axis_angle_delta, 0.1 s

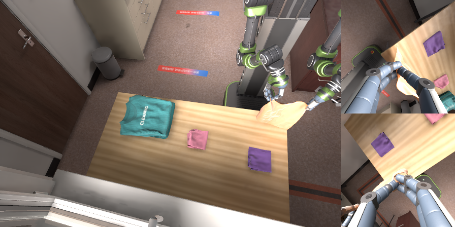R 467 -73 1089, 27 3 -96, -54 -83 -18, 0, tips 0 -6 146, 12 3 147, -12 3 148. L 474 125 1050, 10 -14 -99, 76 -63 16, 0, tips 0 5 146, 12 -2 147, -12 -4 148. Base. Camera 1071 -378 2022, -41 -19 -89, -20 97 -11

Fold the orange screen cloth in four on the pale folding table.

right position: -2.8 -0.4 -2.3; rotation: 0.17 0.70 -0.70 4.3; thumb: 0.0 1.4 -0.7; index: 0.0 -1.1 -0.5; middle: 0.0 -1.3 -0.6
left position: -3.2 1.1 0.6; rotation: 0.72 -0.68 -0.16 6.4; thumb: 0.0 -1.5 -0.7; index: 0.0 1.1 -0.5; middle: 0.0 1.4 -0.7
base: 0.0 0.0 0.0
